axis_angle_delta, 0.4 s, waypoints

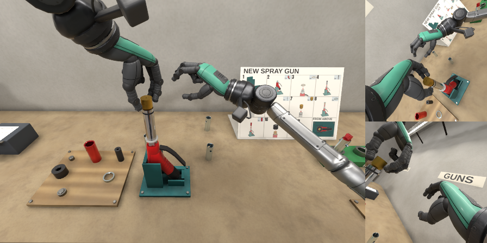R 647 3 1012, 42 76 -49, 25 43 87, 45, tips 15 17 124, 23 77 125, 6 77 125, -10 40 66, -22 39 59. L 509 82 1042, 1 0 -100, -87 49 0, 31, tips 15 -24 124, 23 -70 125, 6 -70 125, -10 -40 66, -21 -39 59. Base. Head 0 22. Camera 200 0 1210, 81 0 -59, 0 -100 0

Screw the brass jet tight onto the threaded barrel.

right position: 0.1 0.0 -0.1; rotation: -0.11 0.95 -0.28 0.1; gripper: 4.6; thumb: 0.0 0.0 0.0; index: 0.0 0.0 0.0; middle: 0.0 0.0 0.0; ring: 0.0 0.0 0.1; little: 0.1 0.0 0.0
left position: 0.1 -0.1 0.0; rotation: -0.01 0.00 1.00 48.0; gripper: 3.1; thumb: -0.1 0.0 0.0; index: 0.0 0.0 0.0; middle: 0.0 0.0 0.0; ring: 0.0 0.0 0.0; little: 0.0 0.0 0.0
base: 0.0 0.0 0.0
